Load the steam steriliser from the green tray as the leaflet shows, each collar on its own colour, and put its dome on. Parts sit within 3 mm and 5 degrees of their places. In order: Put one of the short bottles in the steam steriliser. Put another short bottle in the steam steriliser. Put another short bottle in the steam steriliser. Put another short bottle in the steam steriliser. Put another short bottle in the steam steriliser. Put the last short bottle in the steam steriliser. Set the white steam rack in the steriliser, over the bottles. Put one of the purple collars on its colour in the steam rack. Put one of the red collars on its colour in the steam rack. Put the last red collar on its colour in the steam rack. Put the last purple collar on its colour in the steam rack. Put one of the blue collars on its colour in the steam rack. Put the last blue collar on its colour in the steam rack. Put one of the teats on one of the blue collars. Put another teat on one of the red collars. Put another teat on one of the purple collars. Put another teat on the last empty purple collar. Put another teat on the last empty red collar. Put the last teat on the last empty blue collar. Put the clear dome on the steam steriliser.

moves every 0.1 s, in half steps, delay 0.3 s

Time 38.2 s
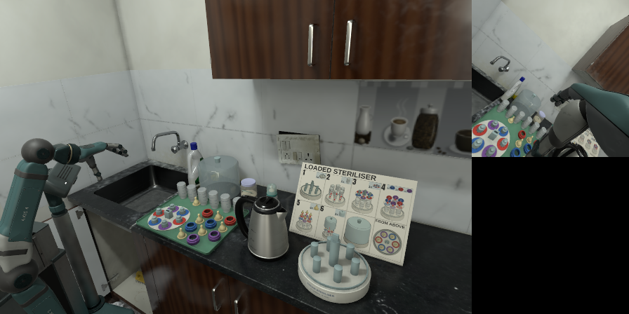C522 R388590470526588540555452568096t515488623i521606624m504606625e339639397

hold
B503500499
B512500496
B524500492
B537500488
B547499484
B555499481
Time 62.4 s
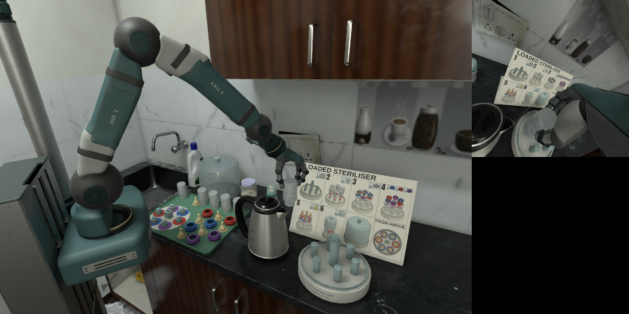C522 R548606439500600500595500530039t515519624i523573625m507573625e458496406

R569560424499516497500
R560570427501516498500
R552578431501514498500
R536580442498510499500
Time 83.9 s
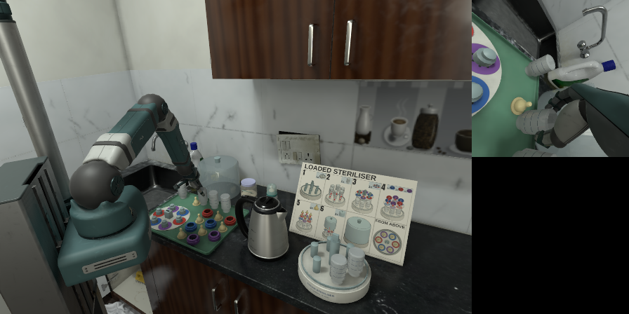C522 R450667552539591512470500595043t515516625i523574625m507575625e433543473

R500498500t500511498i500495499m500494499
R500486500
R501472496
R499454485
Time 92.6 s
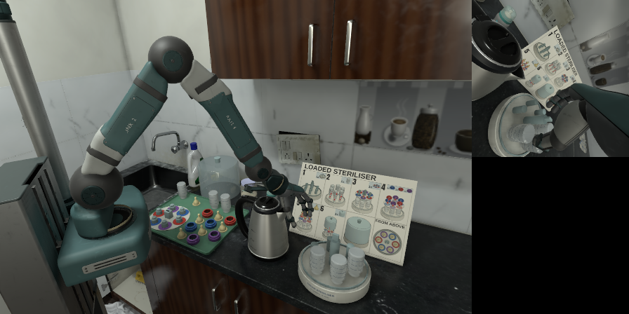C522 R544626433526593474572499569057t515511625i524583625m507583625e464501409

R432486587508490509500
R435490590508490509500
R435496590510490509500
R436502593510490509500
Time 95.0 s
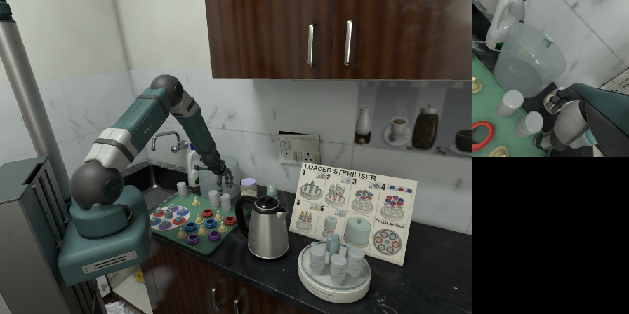C522 R481656531500600500544500590057t515511625i524583625m507583625e451530461

hold
hold
hold
R500508500
R499518497
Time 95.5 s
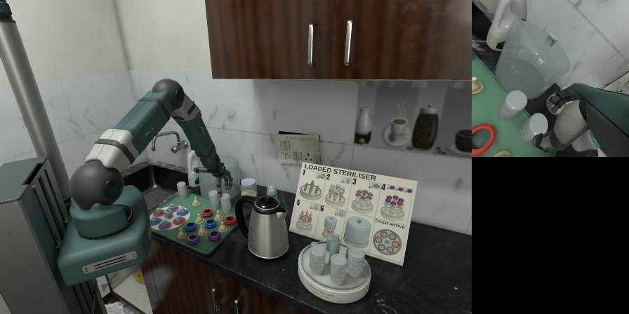C522 R481657532500600500544500590057t515511625i524583625m507583625e451531461

R499530497
R500536500t500505500i500495500m500495500
R500532500
R500524500t500505500i500495500m500495500
R500512500t500504500i500495500m500495500
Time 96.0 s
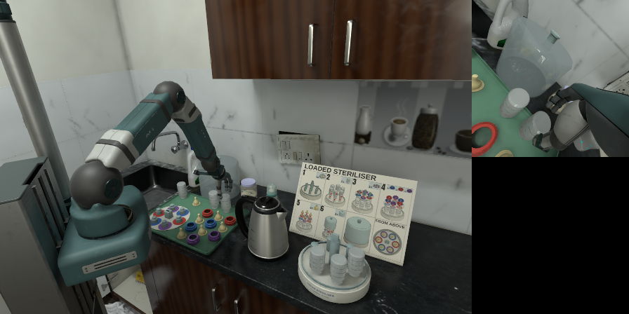C522 R480662532500600500544500590057t515511625i524583625m507583625e451535463

Rt500504500i500495500m500495500
Rt500504500i500495500m500495500
Rt500499500i499500500m500498500
Rt500504499i499499500
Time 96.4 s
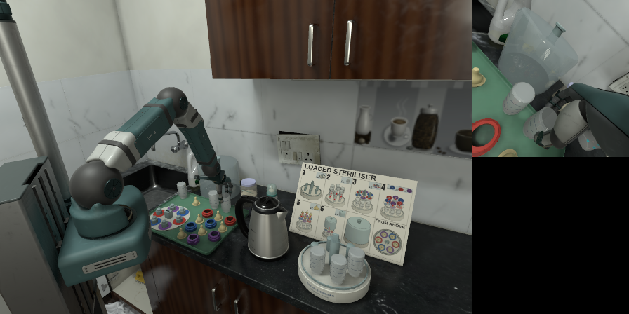C522 R480666532500600500544500590044t515517625i524576625m507576625e452538464

Rt500508499i499498500m500497499
R501496498t501512498i500496499m500496498
R500486500i500495499
R503472499t500511498i500494499m500494498
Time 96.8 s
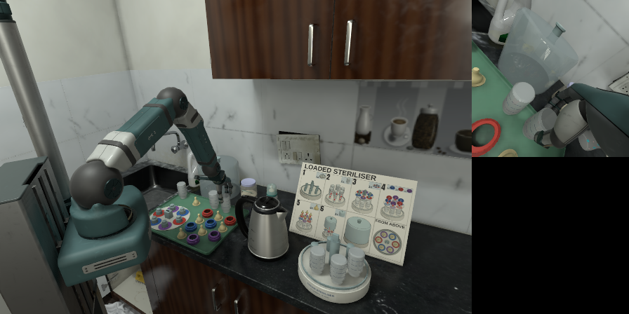C522 R480666532500600500544500590042t515517624i523575625m507574626e452538464

R515454494500502500500
R532442487500506500500m500495499
R556436476500510500500i499494499
R576436468500514500500
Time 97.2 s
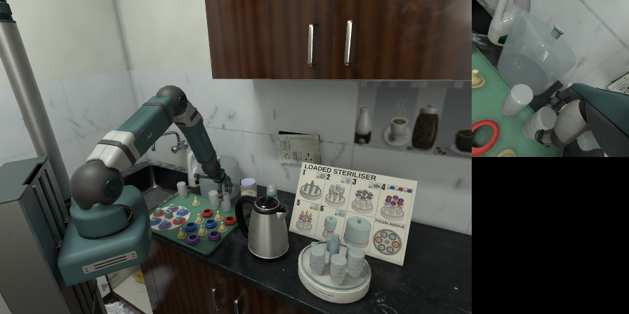C522 R482661532500600500545500590039t515519624i524574625m507573625e452533462

R584440460499518502500
R588444455499518502500
R588446451498518499500
R589446447500518500500
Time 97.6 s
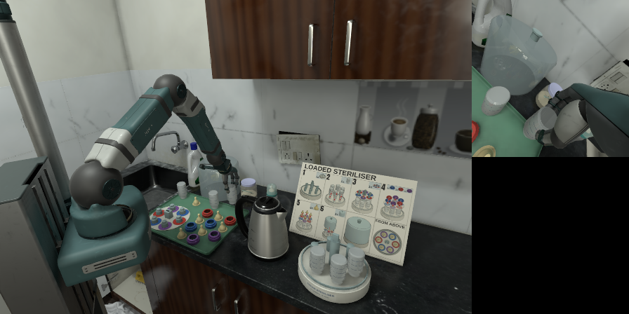C522 R493649527500600501552499586039t515519624i524574625m507573625e455524454

R588448442500518500500t502510498
R587452440500518500500
R586456437500518500500
R585458433500518500500
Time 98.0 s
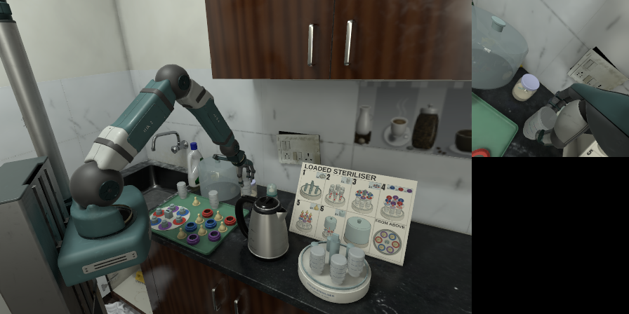C522 R511638517500600500563500578039t515519624i524574625m507573625e460518445

R582460428500518500500
R582464424500520500500
R577470418500520500500
R577474413500520500500
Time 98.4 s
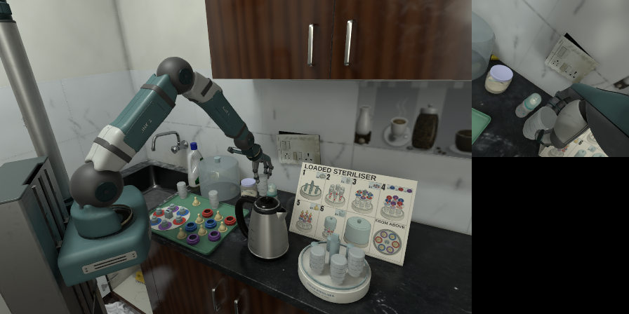C522 R528628504500600500573500568039t516519624i524574625m507573625e465514436

R571478410498520499500
R566486406498520499500
R561496402500520500500
R556504398500520500500
